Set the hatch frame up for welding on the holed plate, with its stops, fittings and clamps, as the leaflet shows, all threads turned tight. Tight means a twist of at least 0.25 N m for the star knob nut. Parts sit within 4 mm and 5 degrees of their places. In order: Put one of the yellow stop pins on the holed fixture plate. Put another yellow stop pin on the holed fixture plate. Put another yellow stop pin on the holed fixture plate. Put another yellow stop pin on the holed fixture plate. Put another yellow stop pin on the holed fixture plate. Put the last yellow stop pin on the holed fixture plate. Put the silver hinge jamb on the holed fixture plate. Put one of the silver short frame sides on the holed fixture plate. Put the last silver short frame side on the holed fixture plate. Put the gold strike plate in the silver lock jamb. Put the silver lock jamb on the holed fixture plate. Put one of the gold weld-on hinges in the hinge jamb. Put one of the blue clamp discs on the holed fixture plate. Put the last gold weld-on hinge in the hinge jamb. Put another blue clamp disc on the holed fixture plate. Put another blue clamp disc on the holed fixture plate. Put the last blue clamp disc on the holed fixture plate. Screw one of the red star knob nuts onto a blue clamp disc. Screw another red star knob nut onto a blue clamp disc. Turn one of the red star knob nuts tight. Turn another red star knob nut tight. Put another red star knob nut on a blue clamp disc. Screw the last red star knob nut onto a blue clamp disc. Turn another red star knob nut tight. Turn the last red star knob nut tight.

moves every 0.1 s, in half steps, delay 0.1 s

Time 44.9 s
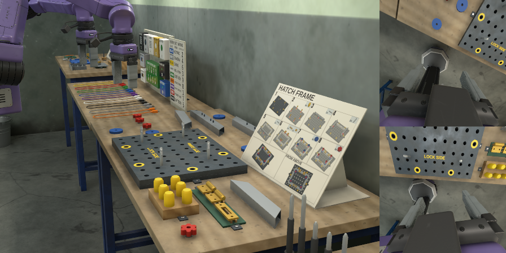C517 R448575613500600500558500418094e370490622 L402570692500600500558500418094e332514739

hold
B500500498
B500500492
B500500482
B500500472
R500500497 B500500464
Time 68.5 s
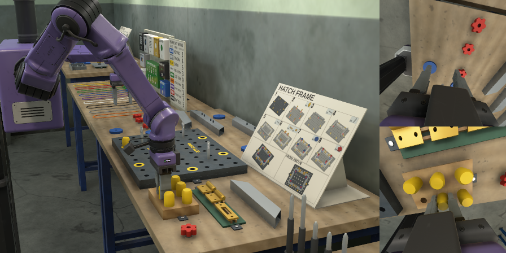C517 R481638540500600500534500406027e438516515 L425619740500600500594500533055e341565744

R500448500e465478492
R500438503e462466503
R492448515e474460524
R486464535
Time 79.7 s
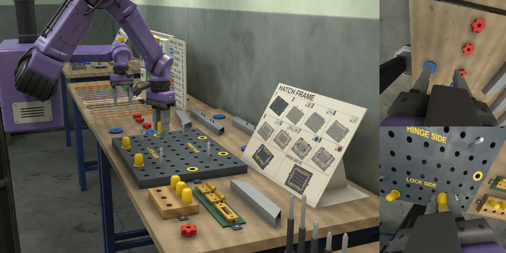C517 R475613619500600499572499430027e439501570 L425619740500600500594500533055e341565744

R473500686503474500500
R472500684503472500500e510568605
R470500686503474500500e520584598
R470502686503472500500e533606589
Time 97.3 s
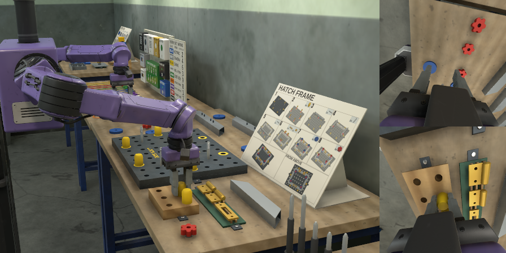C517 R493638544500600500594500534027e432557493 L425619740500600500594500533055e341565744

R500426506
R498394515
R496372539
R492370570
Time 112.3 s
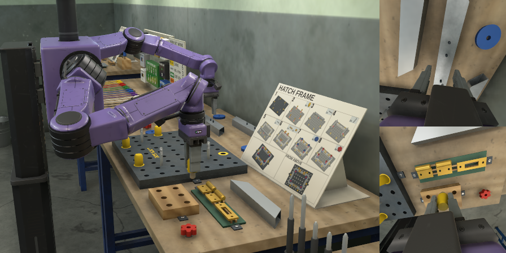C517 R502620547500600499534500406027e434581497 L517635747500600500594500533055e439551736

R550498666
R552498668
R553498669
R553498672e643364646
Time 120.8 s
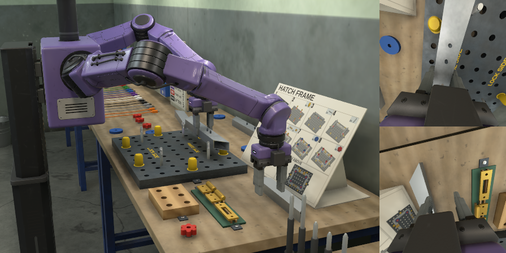C517 R553633534500600500406500466054e478544517 L511627649500600500406500466040e456536701

R508516506
hold
R500506500
R500502500
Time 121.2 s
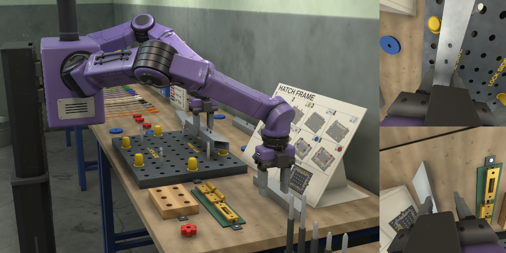C517 R556635535500600500406500467054e481544520 L511627649500600500406500466040e456536701

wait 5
R497498500
hold
hold
R510490505
R524484511
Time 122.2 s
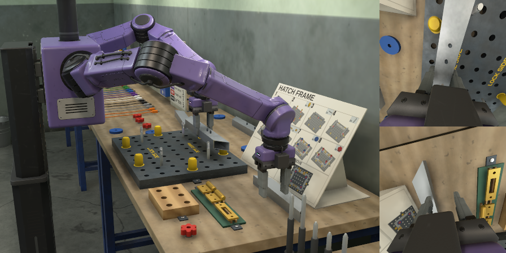C517 R556635535500600500406500467054e481544520 L511627649500600500406500466040e456536701

R542480519
R550482525
R550490525
R540500520
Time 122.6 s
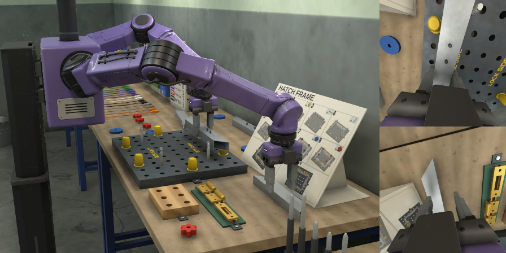C517 R563633538500600500406500467054e486545527 L511627649500600500406500466040e456536701

R526510514
R514516506
R504514502
hold
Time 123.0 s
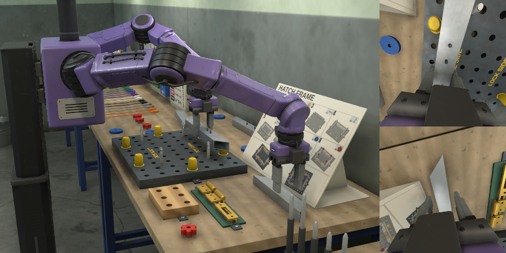C517 R566634539500600500406500467054e489546530 L511627649500600500406500466040e456536701

hold
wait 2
R499500501 L497496500
R500504500 L496498501
R500508500e500512497 L494500500
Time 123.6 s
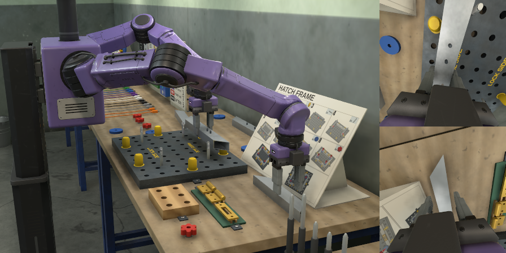C517 R566635539500600500406500467054e489547531 L511627649500600500406500466040e456536702

R500510500 L496504501
R500510500 L496508501
R499510501 L497510500
R499510501 L497510500
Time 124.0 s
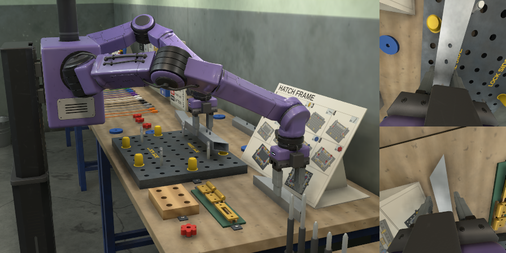C517 R566637539500600500406500467054e489549531 L510628649500600500406500466040e456537702

R499510501 L499510499
R499510499 L500508500
R499512499 L500508500
R500512500500502500500 L499508501
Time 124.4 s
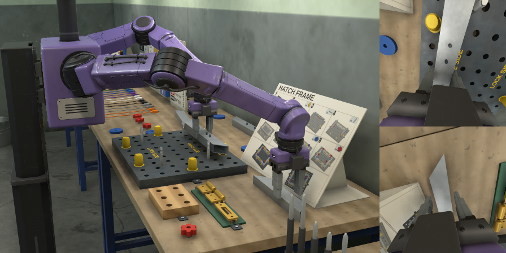C517 R566638539500600500406500467054e490550531 L510630649500600500406500466040e456538701

R500512500 L497510500
R500510500 L497510500
R500510500 L499510499
R499510501 L500508500
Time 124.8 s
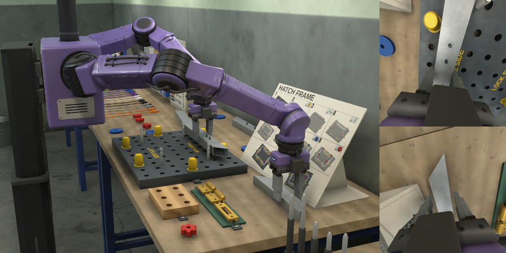C517 R566640539500600500405500468054e490551532 L510633649500600500406500466040e457539701

R499510501 L500508500
R499510501 L501510501
R499510499 L501510501
R500510500 L503508503
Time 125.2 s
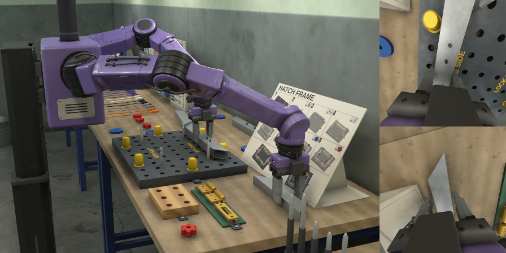C517 R566642540500600500405500468054e491552532 L511635649500600500406500466040e457541701

R500510500 L501508501
R500508500 L501506501
hold
hold
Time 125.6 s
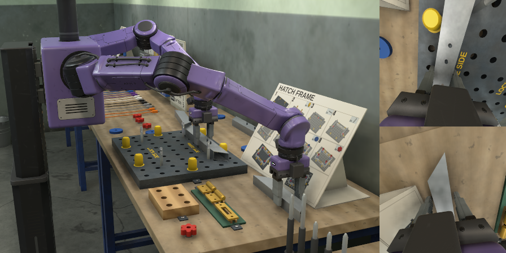C517 R567644539500600500405500468054e491552533 L511637649500600500406500466040e457542701

L499498501500498500500
R499500501500500500476 L499502501500498500514
hold
hold
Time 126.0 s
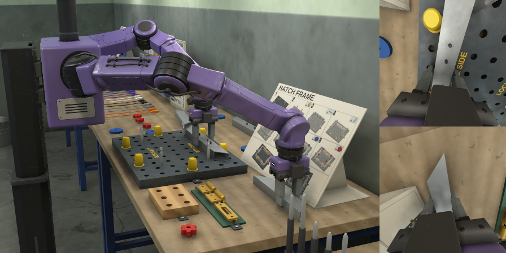C517 R566644539500600500405500468040e491553533 L511637649500600500406500465054e458542701

hold
L500500500
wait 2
R500488500 L500486500
R499474501 L499468501
R493444507500496500500 L498446507
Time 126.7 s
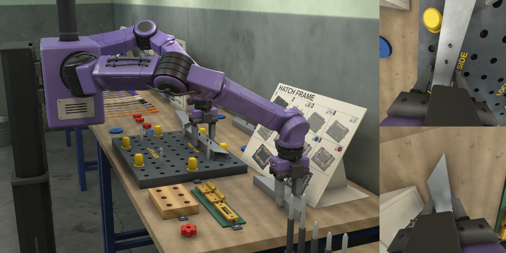C517 R566644539500600500405500468040e491552533 L511636649500600500406500465054e457542701

R484416518500488500500 L494430520500502500500
R463394537501474499500 L487438545
R445394556500462500500e455438452 L481456577500504500500e467460555
R425414578501446501500 L476478612500504500500
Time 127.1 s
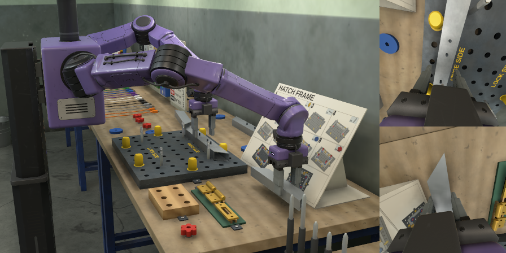C517 R565635541500600499407500463040e488546530 L511628651500600500406500466054e455537704

R410440594501434501500 L472490640500506500500
R400464607501426501500 L468496657500508500500
R392480613501422501500e467482468 L465500668500508500500
R389488616501420501500e477490478 L464500670500508500500
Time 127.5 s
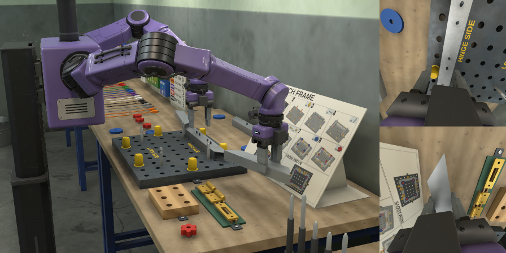C517 R551624556501600499426500433040e480538521 L507625673500600500405500469054e445532721

R389494616501418501500e485494487 L464500670500508500500
R391496615501418501500e493492495 L464500670500508500500
R391496615501420501500e501490507 L465500671501508501500
R389496616501420501500e508488514 L465500671501508501500
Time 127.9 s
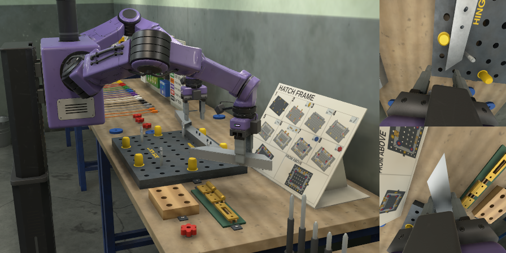C517 R535623573501600499460500408040e478537520 L502625699501600500404501473054e433532735

R388496615501420501500 L465500671501508501500
R391496612501420501500 L464500670
R394498606500422503500 L464500667500506500500
R406498595500432503500e528484548 L467502656500506500500
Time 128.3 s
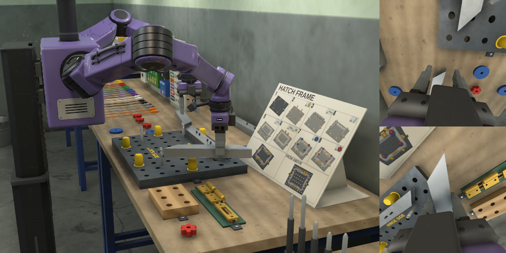C517 R521623588501600500496500400040e480535523 L497625721500600500403500476054e424533742

R422498580500442503500e525490545 L472510638500506500500
R444502557500460503500 L478528605501506501500
R463508537500474503500 L485546572
R479514519501486501500 L491554538
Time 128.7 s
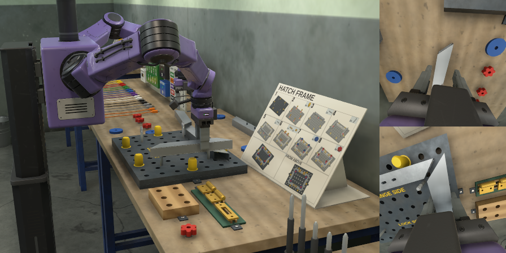C517 R508624602501600500530500405040e484532531 L493627745500600499402500480054e416538747

R490516507 L495552518
R494512503 L498536507501500499500
hold
R499500501499500501500
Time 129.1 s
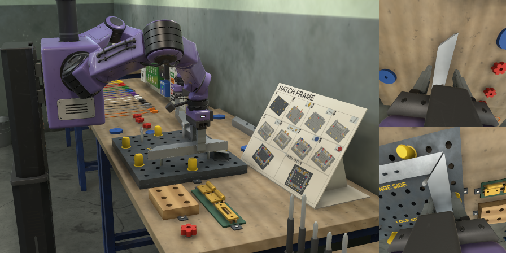C517 R506626604501600501534500406040e485533531 L492635748500600500402500480054e418541748

hold
hold
hold
hold
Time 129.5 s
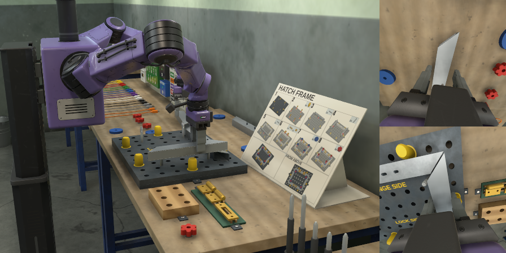C517 R506626604500600500534500406040e485533532 L492635748500600500402500480054e418541748

hold
R497498497 L500502500
R499500496 L500506500
R499506496 L500510500
R499510499 L500512500
R499512499 L499512499
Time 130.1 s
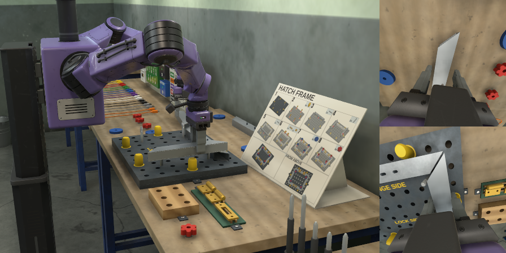C517 R506627604500600500534500406040e485533532 L492636749500600500402500480054e418541748

R497512500 L499512499
R499512499 L499510499
R499512499 L500510500
R500512500 L500510500
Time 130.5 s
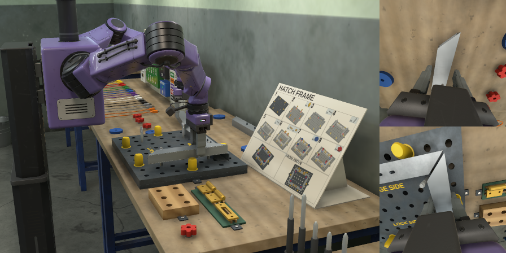C517 R506629604500600500534500406040e486534532 L492638748500600500402500480054e418542748

R500512500 L500510500
R499514501 L500512500
R497514500 L500512500
R497514500 L500512500
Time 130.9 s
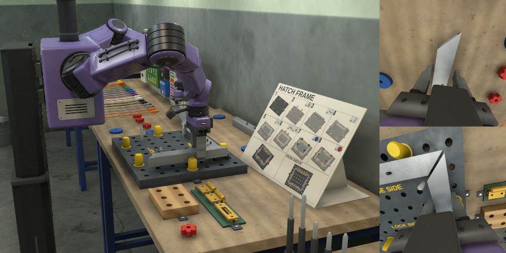C517 R506631604500600500534500406040e486535533 L492639748500600500402500481054e419543748

R500512500 L500510500
R503510500 L500510500
R506510500e506512500 L500510500
R507508502 L500510500
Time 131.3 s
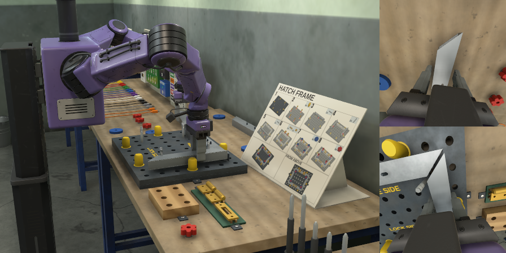C517 R506634604500600500534500406040e487536534 L492641748500600500402500480054e420544748

R508508500 L500512500
R507508502 L499512499
R503508500 L499512499
hold
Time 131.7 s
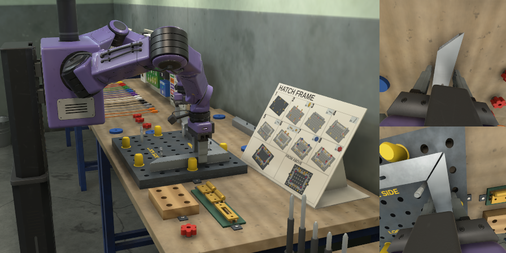C517 R507636604500600500534500406040e488537534 L492643748500600500402500480054e420545748

hold
hold
hold
R500502500500500500514 L499500501500500500476
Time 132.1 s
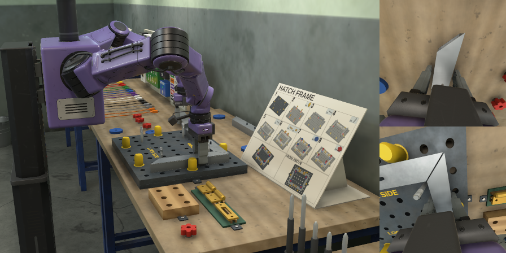C517 R507636604500600500534500406040e489538535 L492644748500600500402500480054e421545747

hold
hold
hold
hold
hold
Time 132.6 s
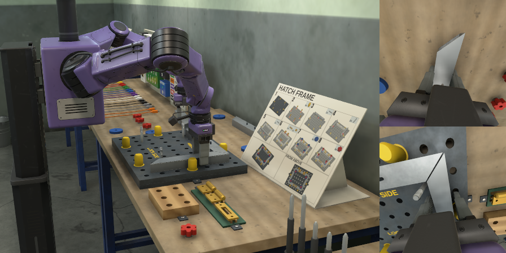C517 R507637604500600500534500406054e489538535 L492644748500600500402500480040e421545747

R500486500 L500484500
R500468500 L499466499500502500500
R499438496500502500500 L494430484500508500500
R499414487500506500500e469468466 L484400465501518499500
R503408465501518499500 L470388432503536500500
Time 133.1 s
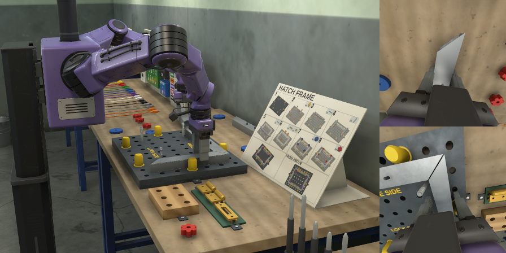C517 R508630604500600500533500406054e486534533 L492637747500600499401500483040e417541748

R509418440500532500497 L457396401503552500500
R518444404500552500500 L444424372501568501500
R525468376500568500500e425526401 L435454353501578501500e469458493
R530488355500582500500e414552389 L430478342501586501500e483464491
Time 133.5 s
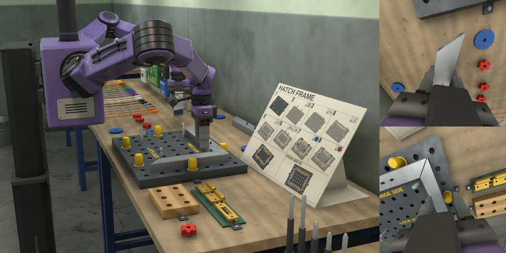C517 R510619592500600500512500401051e477533521 L484624731500600500401500514040e410533748

R530496344500588500497e407580387 L427490336500588500500e498468486
R530500338499592501500e402612394 L426494334500590500500
R529502337499592501500e400652407 L426496334500588500500
R529504337499592501500e404672431 L426496337500590500500
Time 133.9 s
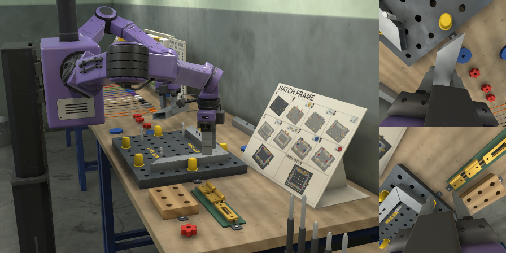C517 R515618568501600501466501406048e462548504 L474623706500600500417500556040e411529746

R530506336499592501495e407670455 L427498339500588500500
R530506333499594501500 L431498349500582500500
R530506333499594501500 L437500365500574500500
R527504347496586501500 L450502396500556500500
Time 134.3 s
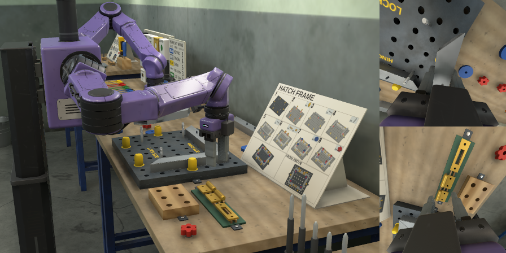C517 R520618544500600502427502432043e449572498 L463623683500600500449500586040e419525740

R524504364496576501500 L466506428500540500500
R517502395496558501500 L480514458
R511500427497542500500e487516501 L491516478499512499500
R506500456 L496514490
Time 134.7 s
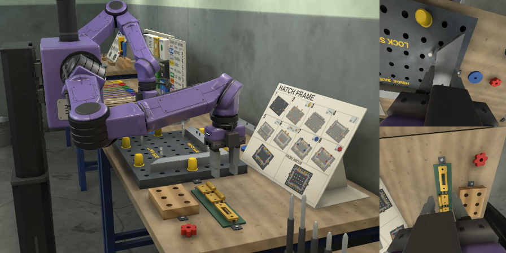C517 R523619527500600501408500460043e445576498 L459625674500600500464500593040e425524736

hold
hold
L500498500501500499500
hold
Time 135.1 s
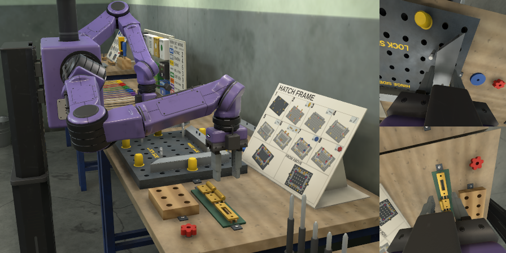C517 R523619524500600500406500465043e444577498 L459626674500600499465500594040e426524735

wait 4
L499498501
L499500501
L500506503
L499510501
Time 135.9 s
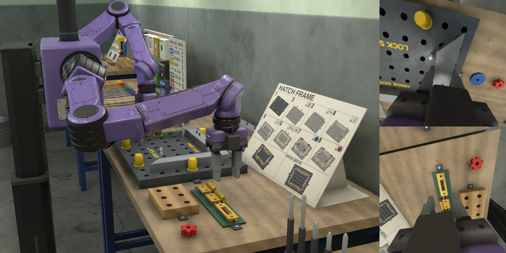C517 R523619524500600500406500465043e444577498 L459627674500600500465500594040e426524735

L500512500
L500512500
L500512500
L500512500
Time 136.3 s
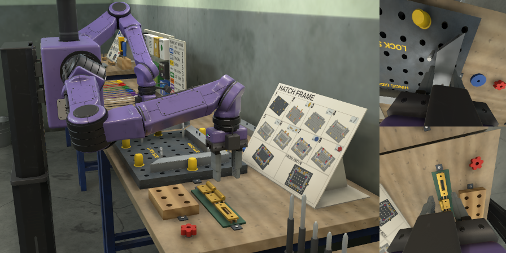C517 R523619524500600500406500465043e444577498 L459629674500600500465500594040e428526735

L500512500
L500512500
L500512500
L500514500
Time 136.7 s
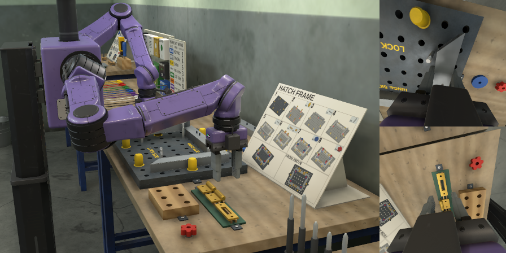C517 R523619524500600500406500465043e444577498 L459631674500600500465500594040e429526735

L500514500
L500512500
L503512503
L504510504
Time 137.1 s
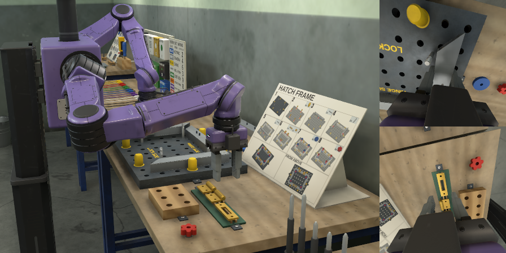C517 R523619524500600500406500465043e444577498 L459634674500600500465500594040e431528734

L507510505
L508508506
L507506505
L506506503
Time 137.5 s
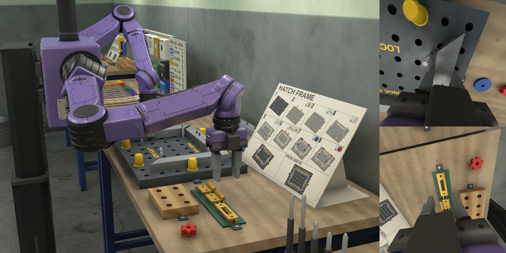C517 R523619524500600500406500465043e444577498 L460636674500600500465500594040e431529734

L501504501
L500504500501500499514
hold
hold
